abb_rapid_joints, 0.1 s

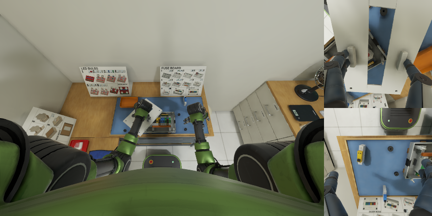R joints -4 -9 104 -40 -93 -95, 413 -268 179, 0 0 -100, -10 100 0, 126, tips 0 -95 132, 12 94 133, -12 94 134. L joints -17 -1 93 -37 -78 -108, 481 161 154, 0 -1 -100, 63 78 -1, 121, tips 0 68 146, 12 -70 147, -12 -70 147. Torso joints 841. Base. Head 0 63. Camera 96 0 1027, 45 0 -89, 0 -100 0
T_ROB_R: MoveAbsJ [-4.1,-8.8,104.4,-40.0,-93.2,-94.7], vmax, fine, tool0;
T_ROB_R: g_MoveTo 126.1;
T_ROB_R: Set_thumb [0.0,-95.0,132.1];
T_ROB_R: Set_index [11.5,94.4,133.4];
T_ROB_R: Set_middle [-11.5,93.6,133.7];
T_ROB_L: MoveAbsJ [-17.5,-1.2,92.8,-36.9,-77.5,-107.7], vmax, fine, tool0;
T_ROB_L: g_MoveTo 121.2;
T_ROB_L: Set_thumb [0.0,67.9,146.3];
T_ROB_L: Set_index [11.5,-70.4,146.8];
T_ROB_L: Set_middle [-11.5,-70.5,146.5];
Set_torso [841.5];
Set_base [0.0,0.0,0.0];
Set_head [0.0,62.9];

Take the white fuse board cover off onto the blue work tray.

T_ROB_R: MoveAbsJ [-5.2,-8.7,104.1,-40.1,-93.7,-93.7], vmax, fine, tool0;
T_ROB_R: Set_thumb [0.0,-95.9,131.5];
T_ROB_R: Set_index [11.5,95.1,132.9];
T_ROB_R: Set_middle [-11.5,95.4,132.3];
T_ROB_L: MoveAbsJ [-8.6,2.4,88.4,-39.5,-86.8,-95.0], vmax, fine, tool0;
T_ROB_L: g_MoveTo 106.6;
T_ROB_L: Set_thumb [0.0,13.2,145.2];
T_ROB_L: Set_index [11.5,-24.4,149.9];
T_ROB_L: Set_middle [-11.5,-24.4,149.6];
Set_head [0.1,62.9];
